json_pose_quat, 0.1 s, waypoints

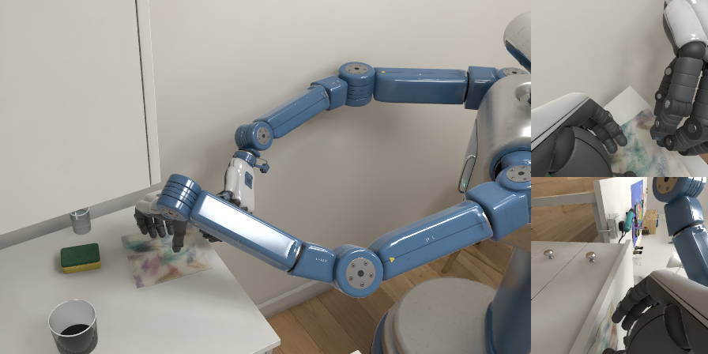R 840 387 49, 62 49 -62, -61 79 1, 42, tips 22 35 177, 30 98 178, 6 98 178, -18 99 172, -39 102 155. L 915 462 61, 1 -1 -100, -65 76 -1, 42, tips 21 -35 177, 30 -98 178, 6 -98 178, -18 -99 172, -39 -102 155. Camera 465 1552 1206, 15 -77 -62, -97 -23 5
{"right": {"position": [0.840, 0.387, 0.049], "rotation": [0.412, -0.291, 0.851, 0.144], "gripper": 0.042, "thumb": [0.022, 0.035, 0.177], "index": [0.030, 0.098, 0.178], "middle": [0.006, 0.098, 0.178], "ring": [-0.018, 0.099, 0.172], "little": [-0.039, 0.102, 0.155]}, "left": {"position": [0.915, 0.462, 0.061], "rotation": [0.003, -0.346, 0.938, -0.005], "gripper": 0.042, "thumb": [0.021, -0.035, 0.177], "index": [0.030, -0.098, 0.178], "middle": [0.006, -0.098, 0.178], "ring": [-0.018, -0.099, 0.172], "little": [-0.039, -0.102, 0.155]}}

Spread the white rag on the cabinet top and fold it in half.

{"right": {"rotation": [0.409, -0.288, 0.854, 0.143], "gripper": 0.043, "thumb": [0.022, 0.034, 0.176]}, "left": {"position": [0.915, 0.453, 0.034], "rotation": [0.006, -0.346, 0.938, -0.002], "gripper": 0.041}}
